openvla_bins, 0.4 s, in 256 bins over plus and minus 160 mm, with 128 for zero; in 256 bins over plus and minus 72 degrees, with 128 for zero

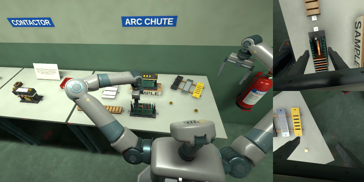R 649 -91 921, 5 68 73, 73 47 -49, 128. L 9 88 1000, 5 68 74, 14 -73 66, 66. Base. Camera 923, -6 -68 -73

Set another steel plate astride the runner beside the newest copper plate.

127 128 128 128 128 128 255 50 122 137 128 128 128 132 128 128 128
